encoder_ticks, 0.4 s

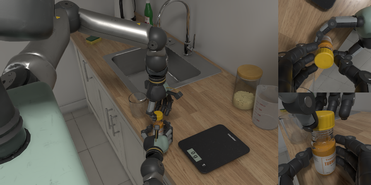R joints 35 -10 -92 64 24 -11 130, 485 382 49, 55 82 -15, 83 -56 0, 36, tips 0 -28 145, 23 26 147, 0 25 146, -23 25 147. L joints 112 61 -123 106 -74 6 158, 490 384 122, 0 0 -100, -90 -43 0, 34, tips 0 26 145, 23 -21 146, 0 -26 147, -23 -19 146. Torso joints 848. Camera 123 -301 790, 32 74 -59, 90 -44 -7
2449,1931,1001,2771,2316,1919,3522,36,0,-28,145,23,26,147,0,25,146,-23,25,147,3322,2742,645,3249,1207,2117,3845,34,0,26,145,23,-21,146,0,-26,147,-23,-19,146,848

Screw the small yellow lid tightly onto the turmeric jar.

2449,1931,1002,2770,2315,1919,3522,21,0,-6,137,23,14,144,0,13,143,-23,13,143,3310,2741,644,3245,1217,2110,3843,19,0,22,144,23,-22,146,0,-20,146,-23,-20,146,848
